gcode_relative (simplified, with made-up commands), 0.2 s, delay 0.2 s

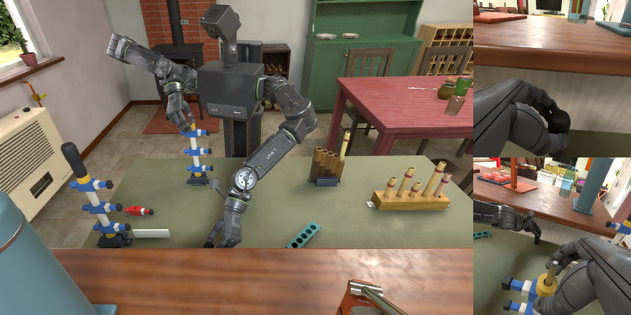R 455 1 254, -5 45 -89, 99 15 2, 38, tips 12 14 105, 20 65 105, 5 65 105, -9 33 52, -18 33 48. L 758 193 69, 44 -54 -72, -78 -63 0, 23, tips 13 -21 105, 20 -57 105, 5 -56 106, -8 -34 53, -18 -33 48. Base. Camera 1107 402 643, -77 -28 -58, -33 94 -3

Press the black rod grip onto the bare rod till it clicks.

T1 G91 G1 X0.1 Y-4.7 Z5.4 A0.0 B0.0 C0.0 S38.7
T2 G91 G1 X-2.0 Y-0.6 Z6.3 A0.0 B0.0 C-0.3 S8.1
T2 M100 (thumb) 0.2 -1.9 -1.0
T2 M100 (index) -0.2 1.1 -0.7
T2 M100 (middle) 0.2 1.3 -0.9
T2 M100 (ring) 0.1 0.1 -1.0
T2 M100 (little) -0.5 0.0 -1.4
